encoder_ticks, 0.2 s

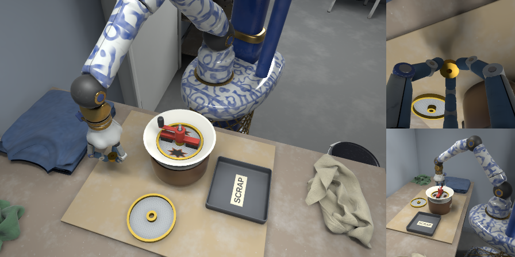R joints 8 38 10 88 -7 55 -149, 577 -12 873, -1 0 -100, -89 46 1, 23, tips 0 -20 146, 16 8 145, -17 10 145. Torso joints 482. Base. Camera 789 416 1507, -53 -37 -76, -60 80 4
2138,2484,2157,3050,1964,2671,355,23,0,-20,146,16,8,145,-17,10,145,482,0,0,2048

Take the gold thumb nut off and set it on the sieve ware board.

2136,2519,2152,3065,1955,2616,366,8,1,-3,138,0,-3,136,-3,-2,136,482,0,0,2048
